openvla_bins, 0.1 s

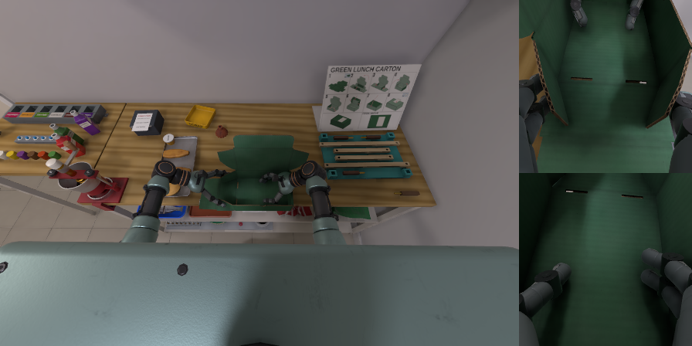R 24 76 798, -72 33 62, -9 -92 39, 70, tips 0 -44 145, 12 43 147, -12 44 146. L -150 64 774, 82 27 50, 0 88 -47, 117, tips 0 72 147, 12 -65 148, -12 -60 149. Base. Head 1 62. Camera 761, 0 -47 -88

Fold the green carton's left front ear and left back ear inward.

128 128 128 128 128 128 142 128 128 128 128 128 128 128 128 128 128 128 128 128 128 128 211 128 128 128 128 130 128 128 128 128 128 128 128 128 128
